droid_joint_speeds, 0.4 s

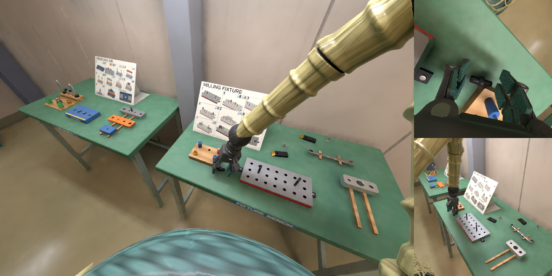R joints 132 3 31 122 -42 -17 49, 552 53 885, -5 23 -97, -18 96 23, 61. Torso joints 651. Base. Camera 130 19 1503, 69 17 -70, 24 -97 0

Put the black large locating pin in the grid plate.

[-0.02, -0.02, -0.02, -0.01, 0.00, 0.03, 0.00, 0.46, 0.000, 0.000, 0.000, 0.000]
